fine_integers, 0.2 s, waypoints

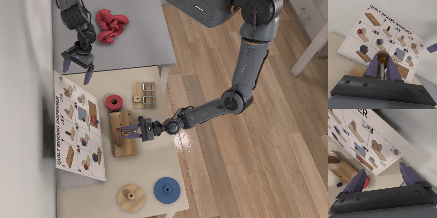R 428 -261 232, 42 -2 -91, 19 -98 11, 94. L 451 33 112, 77 -64 0, -60 -72 33, 27. Base. Camera 836 432 1299, -43 -25 -87, -63 77 9
42796,-26078,23201,29872,3175,6509,9400,45109,3293,11191,18002,-3205,15957,2691,0,0,0

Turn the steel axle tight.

42816,-26033,23207,29874,3173,6512,9400,45156,3456,11101,18062,-3244,15976,4197,-5,3,1
